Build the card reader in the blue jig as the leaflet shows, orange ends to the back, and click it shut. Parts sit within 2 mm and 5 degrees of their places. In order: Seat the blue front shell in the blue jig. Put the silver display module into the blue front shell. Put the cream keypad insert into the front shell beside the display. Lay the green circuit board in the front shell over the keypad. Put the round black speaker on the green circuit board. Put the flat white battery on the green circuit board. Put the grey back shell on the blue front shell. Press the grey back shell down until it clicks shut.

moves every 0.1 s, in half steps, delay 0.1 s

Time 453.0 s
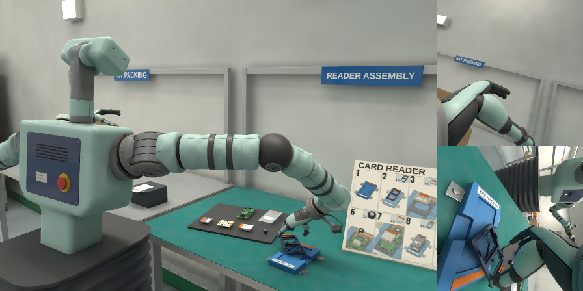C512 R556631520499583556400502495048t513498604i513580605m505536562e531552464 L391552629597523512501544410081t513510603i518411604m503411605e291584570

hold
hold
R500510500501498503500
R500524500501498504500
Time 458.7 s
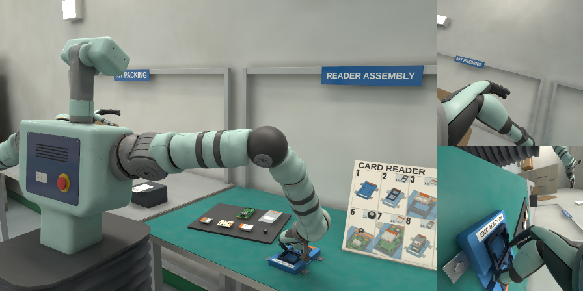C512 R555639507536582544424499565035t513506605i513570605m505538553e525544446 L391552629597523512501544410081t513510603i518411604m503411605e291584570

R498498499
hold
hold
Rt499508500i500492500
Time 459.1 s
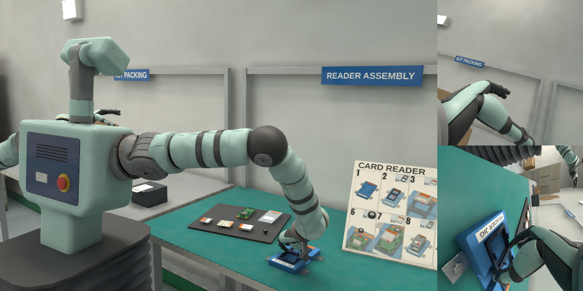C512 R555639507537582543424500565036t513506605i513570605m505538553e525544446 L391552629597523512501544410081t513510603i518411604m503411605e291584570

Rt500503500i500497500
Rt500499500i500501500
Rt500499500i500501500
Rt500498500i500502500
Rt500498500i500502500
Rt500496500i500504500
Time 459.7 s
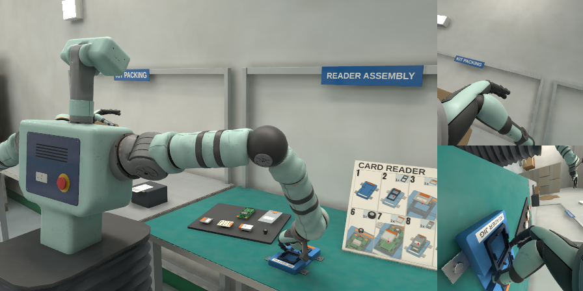C512 R555639507537582543424500565038t513504605i513572605m505538553e525544446 L391552629597523512501544410081t513510603i518411604m503411605e291584570

Rt500498500i500504500m500499503
Rm500499506
Rt500501500m500499506
Ri500501500m500500505
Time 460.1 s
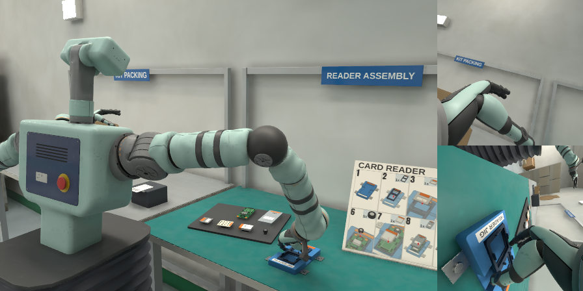C512 R555639507537582543424500565043t513501605i513576605m505537556e525544446 L391552629597523512501544410081t513510603i518411604m503411605e291584570

Rm500500504
hold
hold
R498484499t500499500i500501500
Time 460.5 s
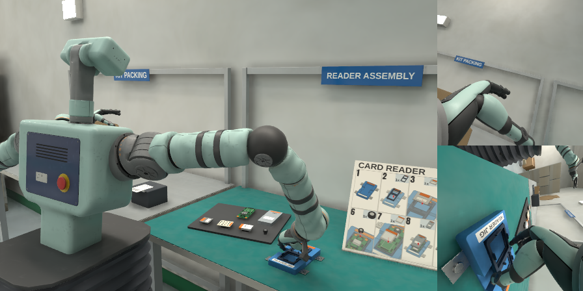C512 R555639507537582543424500565042t513502605i512576605m505536562e525544446 L391552629597523512501544410081t513510603i518411604m503411605e291584570

R495470502500498500500
R479460518500484500500
R459458539501466503500
R437470561499446502500
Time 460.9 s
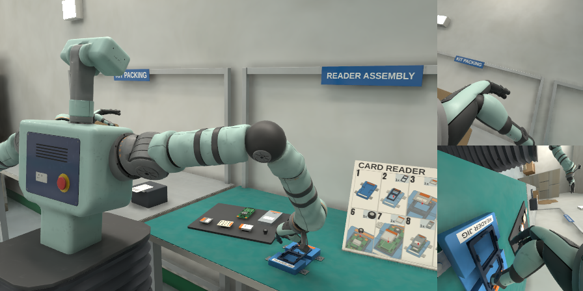C512 R552633510533582546419500558043t512501605i512577606m505536562e524541445 L391552629597523512501544410081t513510603i518411604m503411605e291584570

R422486579499432502500e523516548
R415494585499428502500
R414496589499426502500
R415496587500426500500
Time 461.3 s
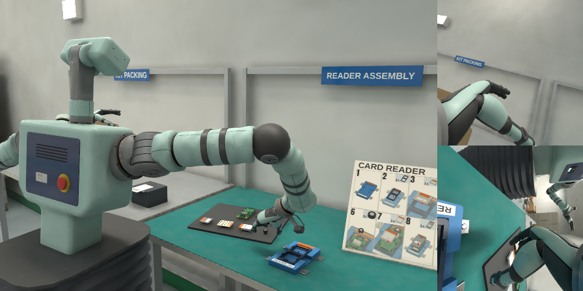C512 R532630530501583556400499504043t512501605i512577605m505536562e529546458 L391552629597523512501544410081t513510603i518411604m503411605e291584570

R413496586500426500500
R412496588499426502500
R413496591497426501500e502526640
R413496591498428499500e486518650
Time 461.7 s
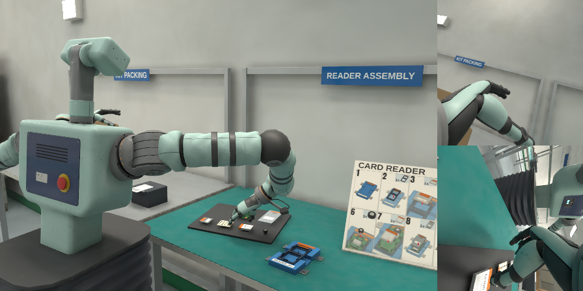C512 R514630547474583549411498455043t512501605i512577605m505536562e532551476 L391552629597523512501544410081t513510603i518411604m503411605e291584570

R414496589500430500500
R419496582500434500500
R427498570499442497500
R450502546501462498500
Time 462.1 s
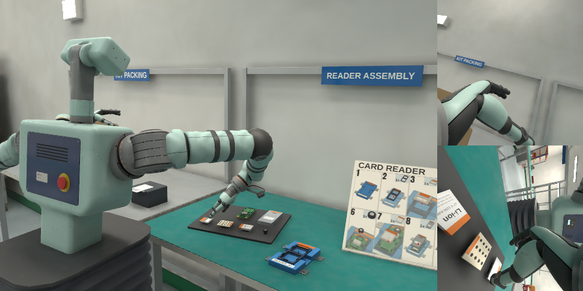C512 R493630567452584526450497414043t512501605i512577605m505536562e523556515 L391552629597523512501544410081t513510603i518411604m503411605e291584570

R473508522500480500500
R492508506
R501506498
hold
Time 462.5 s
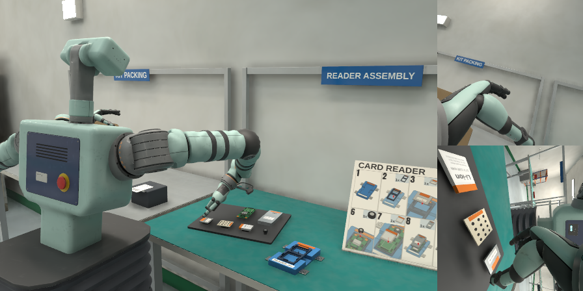C512 R490632571450584521458497409043t512501605i512577605m505536562e519558521 L391552629597523512501544410081t513510603i518411604m503411605e291584570

hold
hold
hold
hold
hold
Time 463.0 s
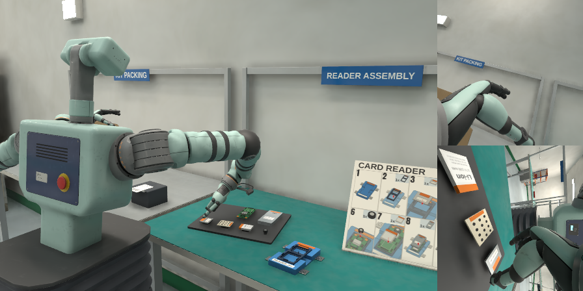C512 R490632571450584521457497410043t512501605i512577605m505536562e519558521 L391552629597523512501544410081t513510603i518411604m503411605e291584570

R501498496
hold
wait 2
R499508496502498501500
R499522496t500505500i500496500
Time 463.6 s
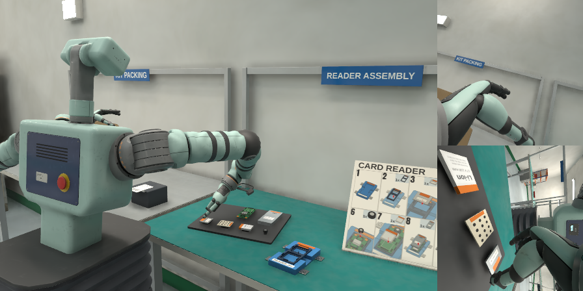C512 R490632570450584521457497410043t512501605i512577605m505536562e519559521 L391552629597523512501544410081t513510603i518411604m503411605e291584570

R499526497t500502500i500499500
R499524497t500502500i500499500
R499516497t500506500i500494500m500500499
R499506497t500501500i500499500m500500501
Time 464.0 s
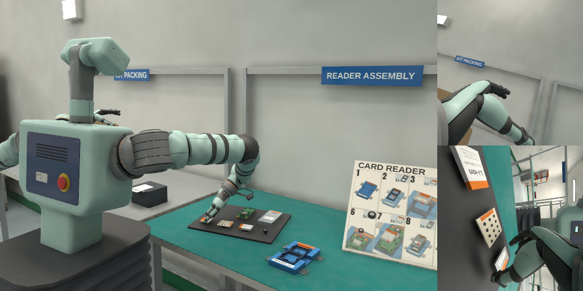C512 R490639570449584521458498409040t512504605i512575606m505536562e518563522 L391552629597523512501544410081t513510603i518411604m503411605e291584570

Rt500505500i500495500m500500499
R501498496t500497500i500503500m500500501
Ri500502500
R499498497
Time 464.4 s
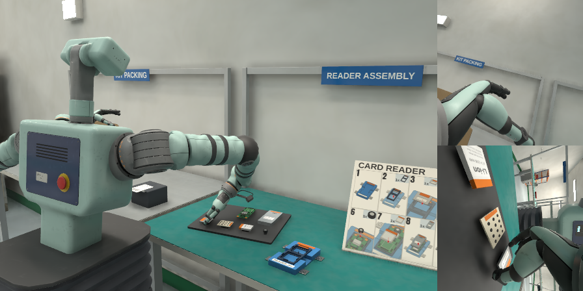C512 R490639570449584521458498409036t512506605i512573606m505536562e517563522 L391552629597523512501544410081t513510603i518411604m503411605e291584570

R499498497t500502500i500498500
Rt500509500i500492500
Rt500502500i500499500
Rt501506500i501495500m500500498
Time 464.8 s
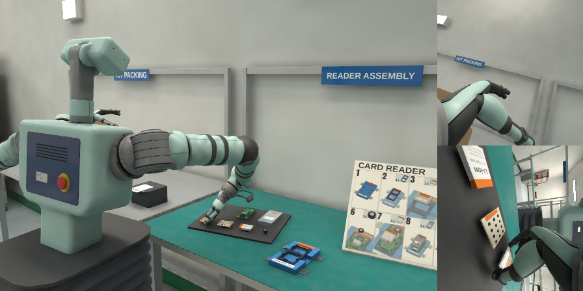C512 R490639570449584521458498409032t512509605i512570606m505536563e517563522 L391552629597523512501544410081t513510603i518411604m503411605e291584570

Rt500502500i500498500m500501500
Rt500503500i500496500m500501500
Rt500503500i500496500m500500501
hold
Rt500506499i500493499m500499498
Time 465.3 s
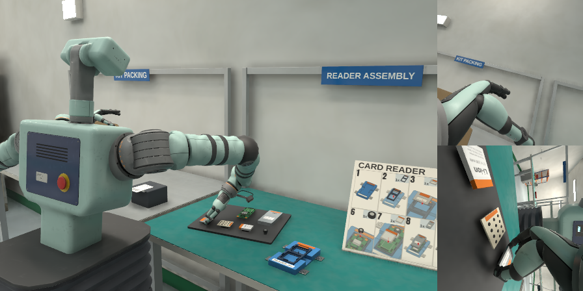C512 R490639570449584521458498409027t513512605i513566606m505537563e517563522 L391552629597523512501544410081t513510603i518411604m503411605e291584570

Rt501508499i501492499
Rt501509499i501491499m500500497
Rt500509499m500500497
hold
Rm500500497
hold
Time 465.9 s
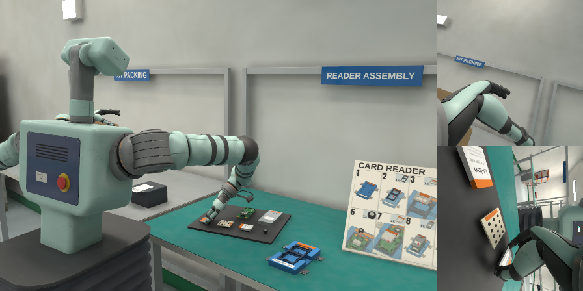C512 R490639570449584521458498409025t513513605i513565606m505536558e517563522 L391552629597523512501544410081t513510603i518411604m503411605e291584570

R501494498
R501484498t501509499m500500497
R502472494500502500500
R517460481500514500500
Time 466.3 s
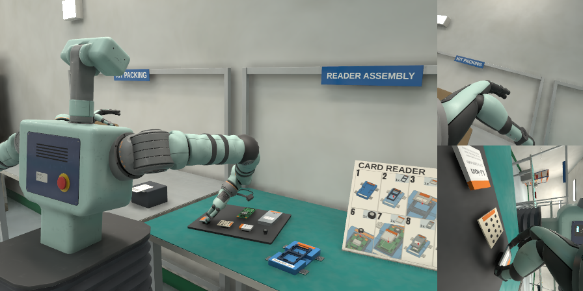C512 R490637570450584521458498409025t513513604i513565606m505537555e518561521 L391552629597523512501544410081t513510603i518411604m503411605e291584570

R537456460499530497500
R562470437495550496500m500501499
R583486421492566497500e548474381
R590494413491572497500
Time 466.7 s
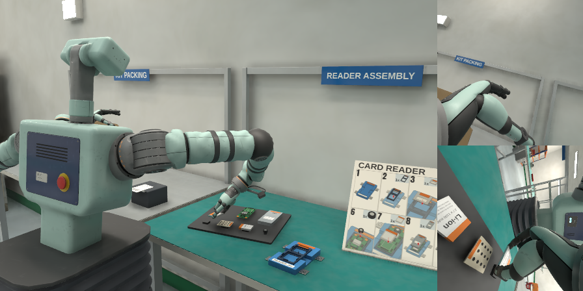C512 R501631561460585533433497426026t513513604i513565606m505537554e527556507 L391552629597523512501544410081t513510603i518411604m503411605e291584570

R590498413491572497500
R589498415490572499500
R589498415489572500500
R588498416491572501500
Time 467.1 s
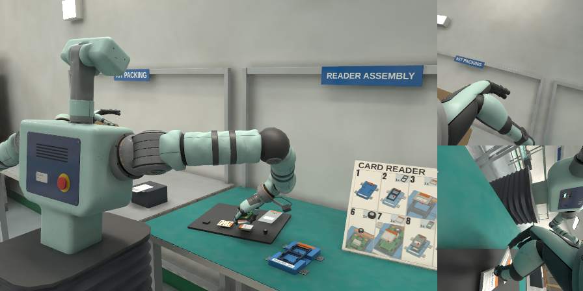C512 R525631540486589543402494480026t513513604i513565606m505537553e532550473 L391552629597523512501544410081t513510603i518411604m503411605e291584570

R588496418491572501500
R590496417490572503500
R590498417490572503500
R584500423492568504500
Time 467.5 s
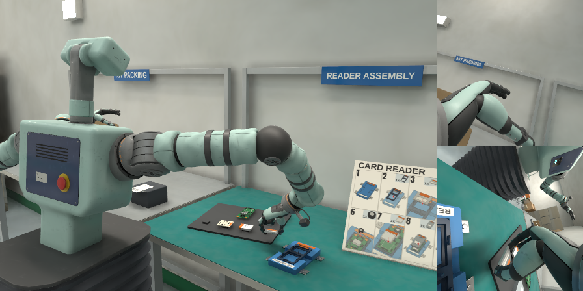C512 R546631522508592538407493536026t513513604i513565606m505537553e529546456 L391552629597523512501544410081t513510603i518411604m503411605e291584570

R574502435494560504500
R553512453497542503500
R528520474497524501500
R510516489
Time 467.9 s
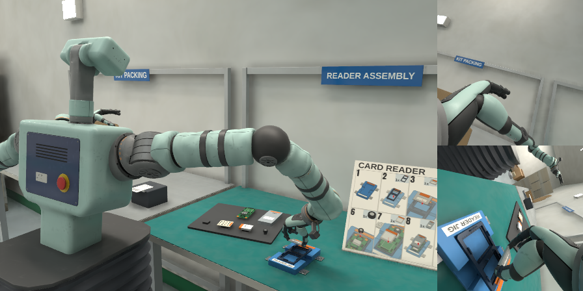C512 R558634511516594531424492565026t513513604i513565606m505537553e527546452 L391552629597523512501544410081t513510603i518411604m503411605e291584570

R501510496
hold
hold
hold
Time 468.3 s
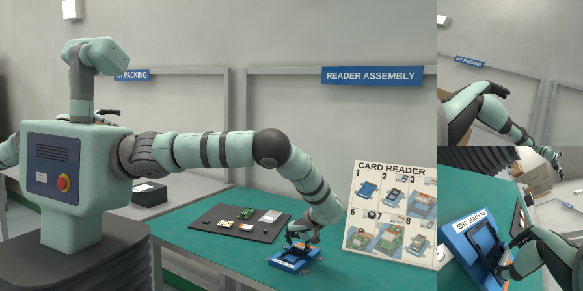C512 R559635511517594530425492565026t513513604i513565606m505537553e528547452 L391552629597523512501544410081t513510603i518411604m503411605e291584570

hold
hold
R497496501
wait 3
R496500499506500496500
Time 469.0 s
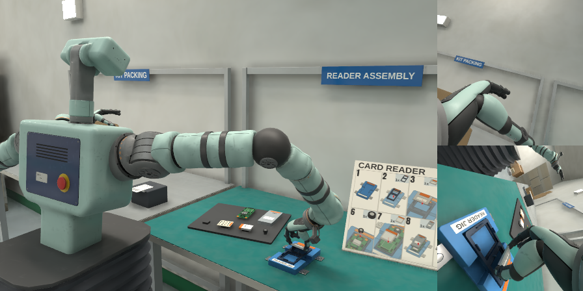C512 R559635511517594530425492565026t513513604i513565606m505537553e528546452 L391552629597523512501544410081t513510603i518411604m503411605e291584570

R497502497509500493500
R499502496508498496500
R499502497
R500502500
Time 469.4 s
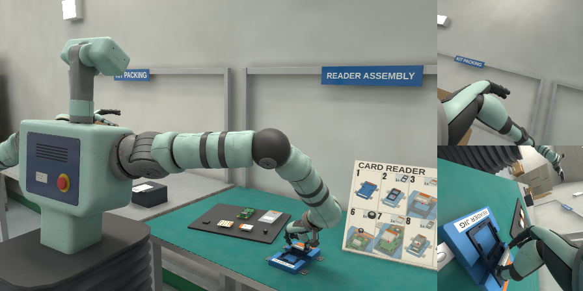C512 R559636511519592535424491565026t513513604i513565606m505537553e527547451 L391552629597523512501544410081t513510603i518411604m503411605e291584570

R502500501
R502498501e503500510
hold
hold
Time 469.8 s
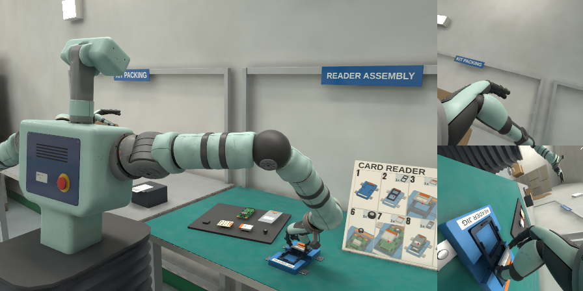C512 R559637511519592535424491564026t513513605i513565606m505537553e528547453 L391552629597523512501544410081t513510603i518411604m503411605e291584570

hold
R500498500t500507499i500493499
Rt500502500i500498500
Rt500499500i500501500
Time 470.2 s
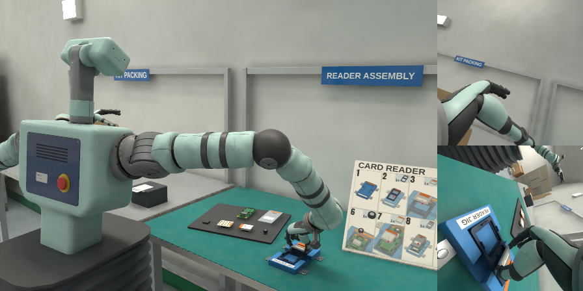C512 R559637511519592535424491564026t513513604i513565606m505537553e528547453 L391552629597523512501544410081t513510603i518411604m503411605e291584570

Rt500499500i500501500
Rt500498500i500502500
Rt500497500i500502500
Rt499496500i500504500
Rt500496500
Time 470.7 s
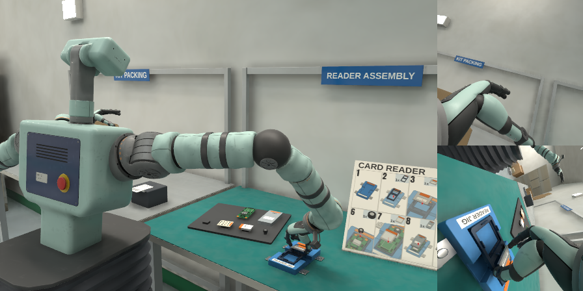C512 R559637511519592535424491564030t513511605i513568606m505537553e528547453 L391552629597523512501544410081t513510603i518411604m503411605e291584570

Rt500498500m500499503
Rm500499506
Rm500499506
Rm500500505
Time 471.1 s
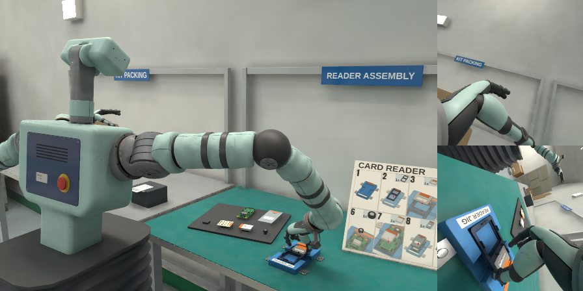C512 R559637511519592535424491564034t513508605i513571606m505536556e528547453 L391552629597523512501544410081t513510603i518411604m503411605e291584570

Rm500500504
hold
Rt500501500
R498494499
R498488499
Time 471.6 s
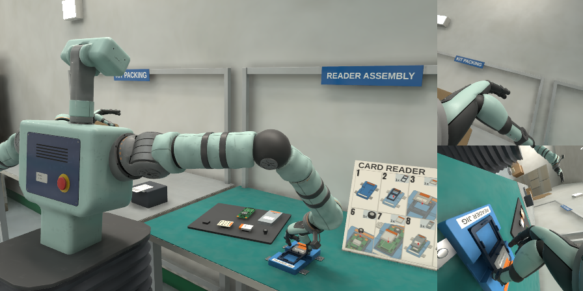C512 R559637511519592535424491564034t513508605i513571606m505536562e528547453 L391552629597523512501544410081t513510603i518411604m503411605e291584570

R498482499
R498476499
R499476497
R499482497
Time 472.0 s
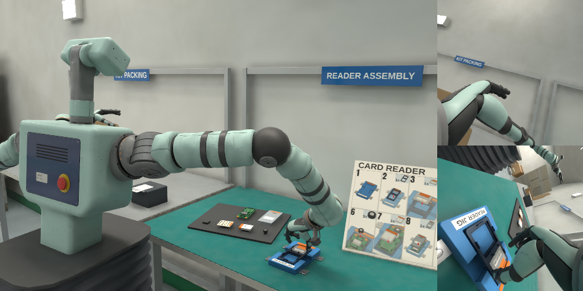C512 R559633511519592535424491564033t513508605i513571606m505536562e527545451 L391552629597523512501544410081t513510603i518411604m503411605e291584570

R498488499
hold
hold
hold
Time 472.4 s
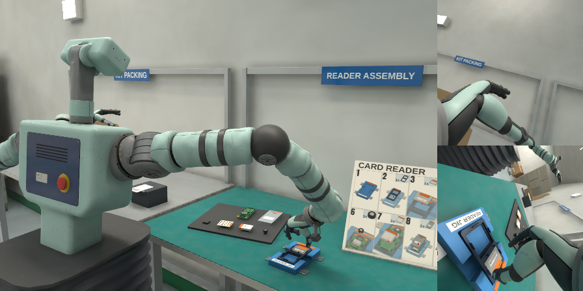C512 R559632511519592535424491564033t513508605i513571606m505536562e527544451 L391552629597523512501544410081t513510603i518411604m503411605e291584570

Rt500499500i500501500
Rt500496500i500505500
Rt500489500i500512500
Rt500484499i500515498
Rt500485499i500513498
hold
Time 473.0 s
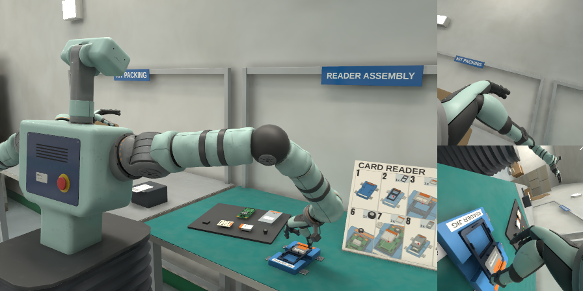C512 R559632511519592535424491564052t513496604i513584605m505536562e527544451 L391552629597523512501544410081t513510603i518411604m503411605e291584570

hold
hold
hold
R488496511498508499500t500508501i500494502
R472496526495518502500t500512497i500490499
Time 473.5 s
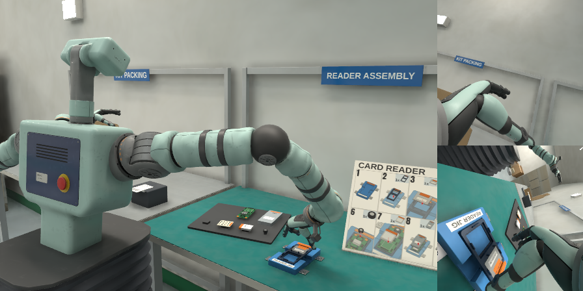C512 R559632511519592535425491565061t513490603i513589604m505536562e527544450 L391552629597523512501544410081t513510603i518411604m503411605e291584570

R446496553491534507500t500515491i500488496
R426496574488548511500t499512488i500488489
R423496575488550511500t500506496i500494496
R429496571490546511500t500503500i501495498m500500498
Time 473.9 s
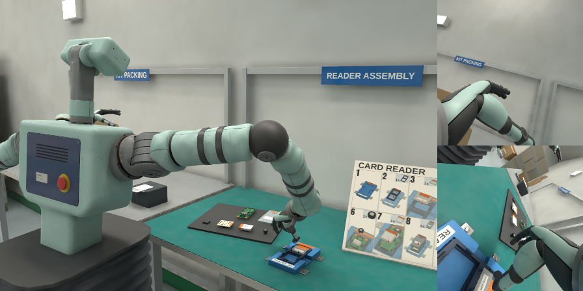C512 R546632523522595521446494584035t513507595i513573598m505536562e526541450 L391552629597523512501544410081t513510603i518411604m503411605e291584570

R435496566492544512500t500501498i500499496m500501500
R438494563495542513500t500501498i500500499
R443490561497538514500t500503498i500498500m500500499e510448605
R446492557496540511500t500499498i500500497m500500501e505462595
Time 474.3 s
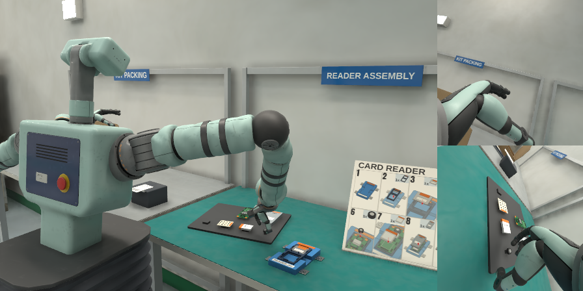C512 R533632536519598510472495596033t513509594i513571596m505537562e528536462 L391552629597523512501544410081t513510603i518411604m503411605e291584570

R436494569495548513500t500499501i500499499e502480598
R424496579496556518500t500502501i500497499m500500499e501500600
R420498578498556518500t500500499i500501500m500500501e500524591
R428500568499550516500t500503498i500499499m500500499e502536573
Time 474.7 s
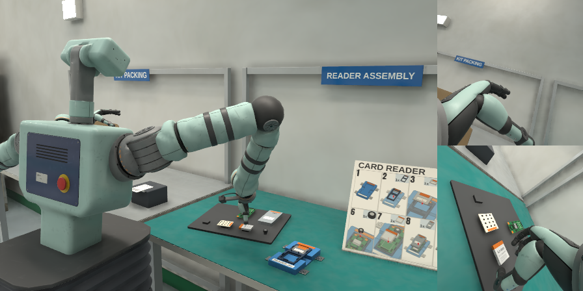C512 R519631552510599502509497600032t513509594i513570595m505537562e529531484 L391552629597523512501544410081t513510603i518411604m503411605e291584570

R450506546500534513500t500504498i500497499m500500497e500540549
R475510523502518507500m500500497e500530530
R491510507503508503500t500497499i500502498m500500502e502518511
R497506501t500495500m500500503
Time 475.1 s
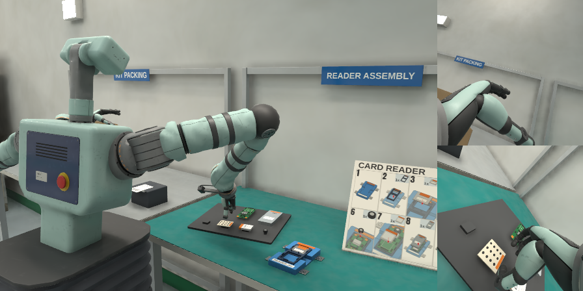C512 R506634563500600499536501593026t513513592i513566594m505537559e529539496 L391552629597523512501544410081t513510603i518411604m503411605e291584570

hold
hold
hold
hold
hold
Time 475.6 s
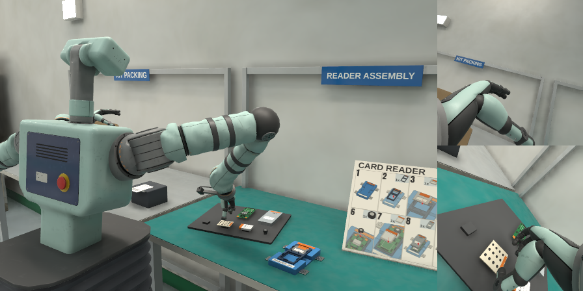C512 R506634563500600500536500593033t513508592i513570592m505537562e529539496 L391552629597523512501544410081t513510603i518411604m503411605e291584570

R501498496
R504498495
R501498496
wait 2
R499510497
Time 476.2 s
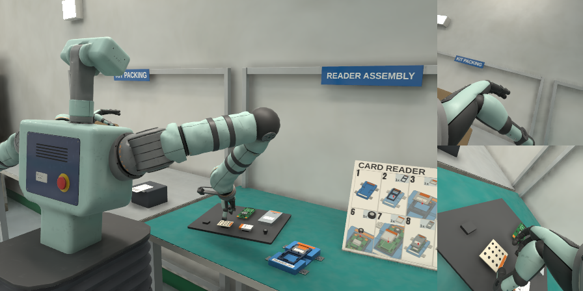C512 R507634563500600500536500593033t513508592i513570592m505537562e529539496 L391552629597523512501544410081t513510603i518411604m503411605e291584570

R498522499
R498524499
R501522498
R501514498
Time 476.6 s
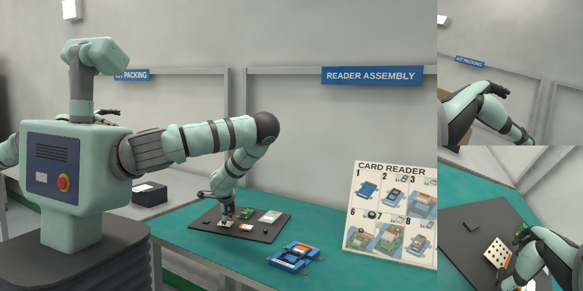C512 R506639563500600500536500593033t513508592i513570592m505537562e529544498 L391552629597523512501544410081t513510603i518411604m503411605e291584570

R499508497
hold
hold
hold
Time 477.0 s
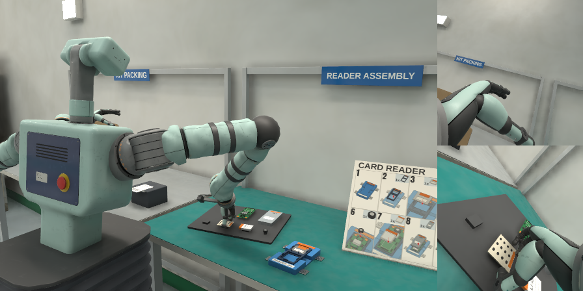C512 R506641563500600500536500593033t513508592i513570592m505537562e529545498 L391552629597523512501544410081t513510603i518411604m503411605e291584570

Rt500505498i500495499
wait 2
Rt501505500i501495500
Rt500502500i500498500
Rt500504500i501496499m500500498
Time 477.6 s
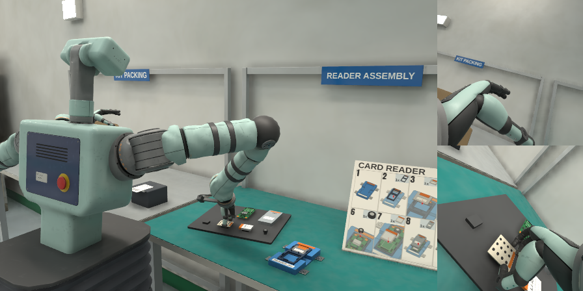C512 R506641563500600500536500593025t513513591i513565592m505537562e529545498 L391552629597523512501544410081t513510603i518411604m503411605e291584570

Rm500500497
Rt500506499i501495498
Ri500494498m500500497
hold
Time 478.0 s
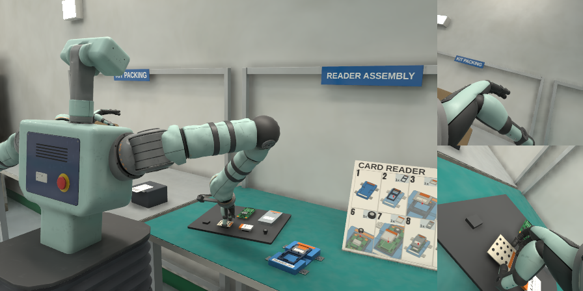C512 R506641563500600500536500593025t513513591i513565591m505537559e529545498 L391552629597523512501544410081t513510603i518411604m503411605e291584570

Rm500500497
R501492498
R501478498
R506458487503494492500m500500498
